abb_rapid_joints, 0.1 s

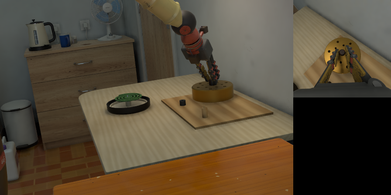R joints -25 72 -3 59 43 21 119, 857 469 87, 40 46 -79, 76 -65 0, 22. Torso joints 241. Camera 505 -918 417, 7 96 -26, 99 -11 -11
MoveAbsJ [-25.3,72.5,-2.9,59.1,43.4,21.3,118.9], vmax, fine, tool0;
g_MoveTo 22.5;
Set_torso [241.5];

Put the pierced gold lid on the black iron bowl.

MoveAbsJ [-25.3,72.1,-2.9,59.4,43.4,21.3,119.0], vmax, fine, tool0;
g_MoveTo 0.3;
